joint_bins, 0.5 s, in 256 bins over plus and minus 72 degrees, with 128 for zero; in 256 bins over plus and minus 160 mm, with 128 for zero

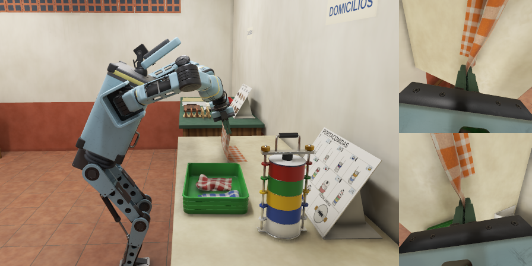R joints 142 28 -121 101 91 -69 -17, 562 -162 172, 30 -12 -95, 95 -2 30, 2. L joints 145 15 -123 92 99 -65 -20, 579 90 190, 31 9 -95, -95 3 -31, 2. Torso joints 413. Base. Camera 264 -1730 580, 9 96 -25, 100 -9 0

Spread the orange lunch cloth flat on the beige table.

126 131 124 146 113 132 147 0 126 131 126 147 112 132 149 0 127 128 128 128
